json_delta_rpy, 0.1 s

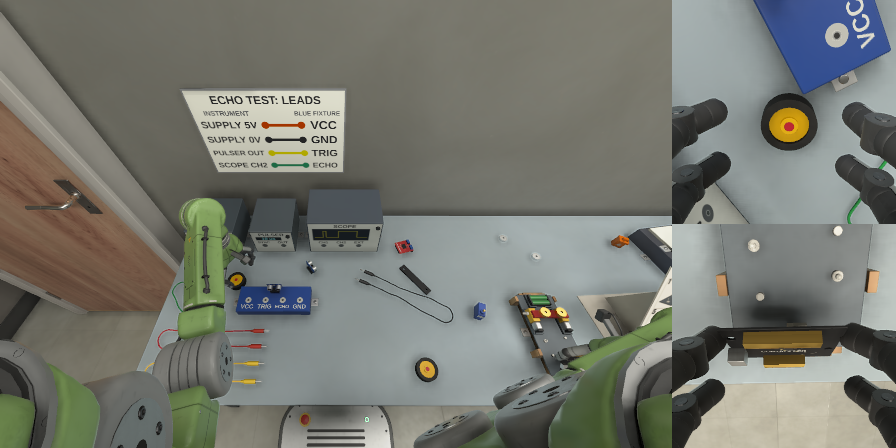R 231 -592 891, 0 0 -100, 0 -100 0, 65, tips 19 -41 146, 18 40 146, -18 47 147, -18 -47 147. L 483 296 898, 0 0 -100, -87 50 0, 67, tips 19 42 146, 18 -41 147, -18 -42 147, -18 42 147. Base. Head 0 52. Camera 108 -1 1598, 62 0 -79, 0 -100 0

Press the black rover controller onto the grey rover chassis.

{"right": {"position": {"x": 3.4, "y": -1.1, "z": -0.9}, "grip": 0.40}, "left": {"grip": 0.54}}
